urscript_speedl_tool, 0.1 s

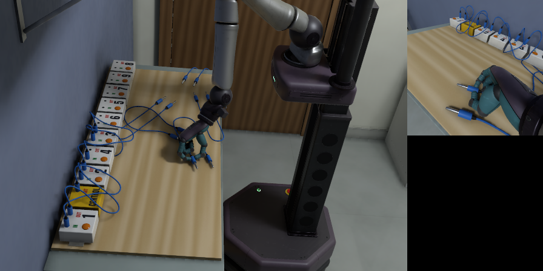R 44 1095 1266, 12 90 -42, -96 0 -27, 2, tips 18 34 106, 19 57 108, 7 45 63, -10 42 56, -22 41 51. Base. Camera 1111, 5 61 79, 100 -7 0

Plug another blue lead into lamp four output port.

speedl(in_tool([0.026, 0.095, -0.136, 0.21, -0.52, -0.46]), a=5)
rq_move(255)
set_thumb([0.000, 0.000, 0.000])
set_index([0.000, 0.000, 0.000])
set_middle([0.000, 0.000, 0.000])
set_ring([0.004, 0.017, -0.007])
set_little([0.000, 0.000, 0.000])
set_base([0.000, 0.000, 0.00])
